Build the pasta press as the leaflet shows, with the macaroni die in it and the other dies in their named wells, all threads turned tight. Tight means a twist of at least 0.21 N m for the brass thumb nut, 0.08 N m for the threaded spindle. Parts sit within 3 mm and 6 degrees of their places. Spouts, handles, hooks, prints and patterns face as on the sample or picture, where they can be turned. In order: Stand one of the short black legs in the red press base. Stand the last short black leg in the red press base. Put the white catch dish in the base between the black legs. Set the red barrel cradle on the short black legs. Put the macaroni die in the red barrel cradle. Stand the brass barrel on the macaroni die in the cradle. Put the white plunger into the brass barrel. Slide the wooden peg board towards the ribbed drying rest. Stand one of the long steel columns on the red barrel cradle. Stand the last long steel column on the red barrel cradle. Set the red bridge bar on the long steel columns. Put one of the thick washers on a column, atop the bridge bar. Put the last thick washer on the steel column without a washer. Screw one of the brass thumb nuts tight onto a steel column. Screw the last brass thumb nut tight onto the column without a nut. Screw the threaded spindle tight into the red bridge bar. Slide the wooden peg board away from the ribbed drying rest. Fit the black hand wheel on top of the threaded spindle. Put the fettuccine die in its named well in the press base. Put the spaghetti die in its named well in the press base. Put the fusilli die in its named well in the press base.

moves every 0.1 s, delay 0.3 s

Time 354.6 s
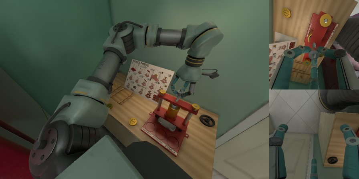C540 R618597244500600500459500591142t500418647i571541647m429541647e633557178 L558570331500600500512500401023t500519646i517490646m482490646e489514346 E544539

L498498500500566500500
L498498500500549500500
hold
L499498499t500489495i485509492m517508492
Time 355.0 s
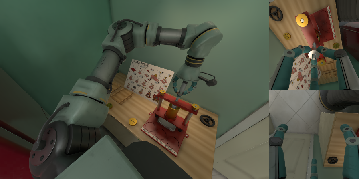C540 R618597244500600500459500591142t500418647i571541647m429541647e633557178 L558570331500600500441500419023t500519646i517490646m483490646e488512345 E544539

Lt500492496i488508493m514506493
hold
Lt500491496
Li488507494
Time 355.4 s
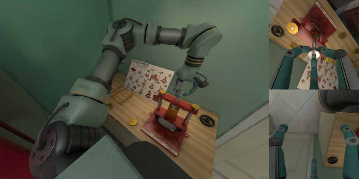C540 R618597244500600500459500591142t500418647i571541647m429541647e633557178 L558570331500600500418500443023t500519646i517490646m483490646e488511345 E544539

hold
hold
L499497498
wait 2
L499497498500499500500t500495498i494504497m507503497
L499497498500496500500t500501500i500501500m501500500
L499497498500486500500t500502500i501499500m499499500
L499498499500473499500t500503500i502499500m498499500
L499499499500456500500t500503500i503498500m498499499
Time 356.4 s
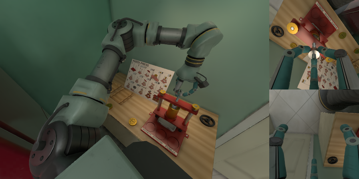C540 R618597244500600500459500591142t500418647i571541647m429541647e633557178 L558570331500600500418500443024t500520646i518490646m482490646e488511344 E544539

L499499500499442500500
L499499500499433500500e504509503
L499499500500429500500
L498499500500427500500
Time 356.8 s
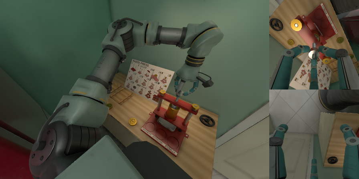C540 R618597244500600500459500591142t500418647i571541647m429541647e633557178 L558570331500600500434500425030t500523646i520489646m479487647e488512345 E544539

L498499500500427500500
L498499499500426500500t500501500m499500500
L498499499500426500500i501499500
L499499499500426500500t500502500
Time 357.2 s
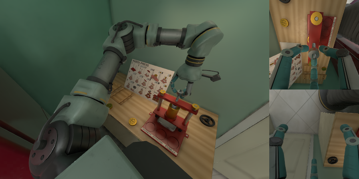C540 R618597244500600500459500591142t500418647i571541647m429541647e633557178 L558570331500600500502500400033t500524646i521488646m479487646e489514346 E544539

L499499500500427500500
L499499500500427500500
L499499500500427500500
L498499500500426500500e504512504
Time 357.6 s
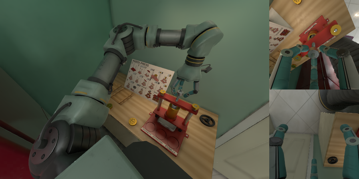C540 R618597244500600500459500591142t500418647i571541647m429541647e633557178 L558570331500600499574500432034t500525646i522487646m478487646e489515347 E544539

L498499500500426500500
L498499499500426500500
L499499499500427500500
L499499499500427500500
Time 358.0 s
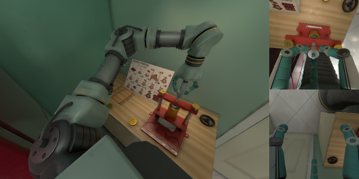C540 R618597244500600500459500591142t500418647i571541647m429541647e633557178 L558570331500600500600500506036t500526646i522487646m478487646e489518348 E544539

L499499500500427500500
L499499500499426500500
L498499500499426500500
L498499499499426500500
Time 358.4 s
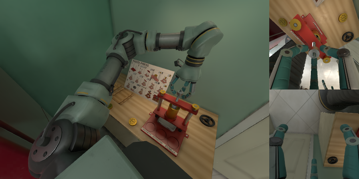C540 R618597244500600500459500591142t500418647i571541647m429541647e633557178 L558570331500600500565500576036t500526646i522487646m478487646e490521349 E544539

L498499500500427500500
L499499499500427500500
L499499499500427500500e507516502
L499499499500427501500
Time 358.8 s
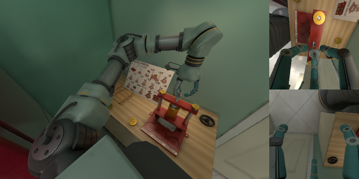C540 R618597244500600500459500591142t500418647i571541647m429541647e633557178 L558570331500600499491501600036t500526646i522487646m478487646e491525350 E544539

L499499500499426500500
L499499500499426500500
L498499500500430500500
L498499499500449500500
